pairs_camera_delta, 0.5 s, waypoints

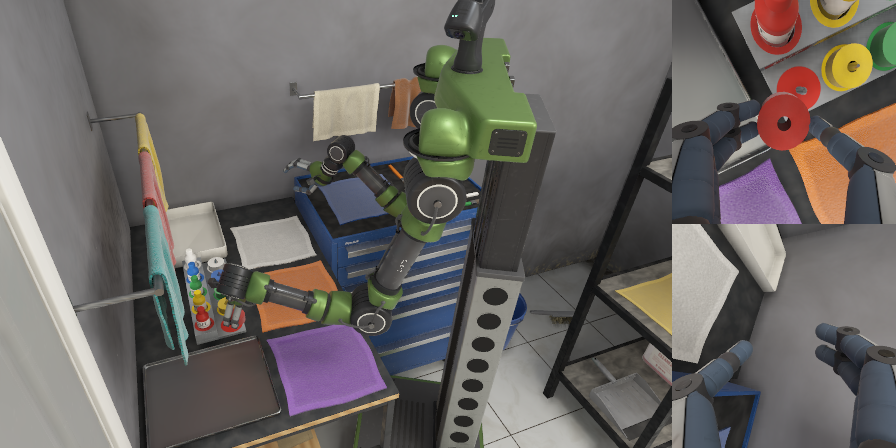R -151 -159 1739, -86 10 50, -34 -84 -42, 60, tips 0 -39 146, 12 38 147, -12 38 147. L -284 256 1402, -22 72 65, 18 -63 76, 44, tips 0 31 146, 12 -30 147, -12 -30 146. Base. Camera 1104, 0 -82 -58

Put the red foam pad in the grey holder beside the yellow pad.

R: position x=+0 y=+0 z=+0 grip=-1 thumb thumb_x=+0 thumb_y=+0 thumb_z=+1 index index_x=+0 index_y=+0 index_z=+0 middle middle_x=+0 middle_y=+0 middle_z=+0 | L: position x=-26 y=-11 z=+31 rotation rx=-0.1 ry=+2.2 rz=+1.5 grip=-2 thumb thumb_x=+0 thumb_y=-1 thumb_z=+0 index index_x=+0 index_y=+1 index_z=+0 middle middle_x=+0 middle_y=+1 middle_z=+0 | base forward=+0 left=+0 turn_left=+0.0
